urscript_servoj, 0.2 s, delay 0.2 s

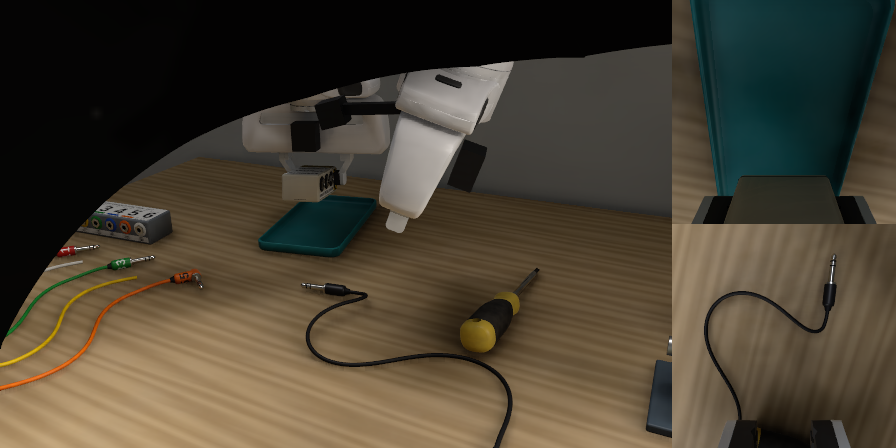R joints 43 29 -20 102 37 53 74, 637 -38 128, -9 32 -94, 95 31 1, 28. L joints 14 56 -3 60 5 65 29, 815 187 81, -2 -3 -100, 32 -95 2, 50. Camera 120 -307 344, 77 52 -37, 54 -84 -4
servoj([0.7510, 0.5120, -0.3499, 1.7812, 0.6430, 0.9276, 1.2965]) # right
rq_move(166) # right
servoj([0.2475, 0.9793, -0.0504, 1.0396, 0.0810, 1.1426, 0.5051]) # left
rq_move(96) # left

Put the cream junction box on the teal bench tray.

servoj([0.7467, 0.4359, -0.3719, 1.8480, 0.6097, 0.9477, 1.2862]) # right
servoj([0.2730, 0.9716, -0.0810, 1.0887, 0.0242, 0.9915, 0.4750]) # left
rq_move(128) # left
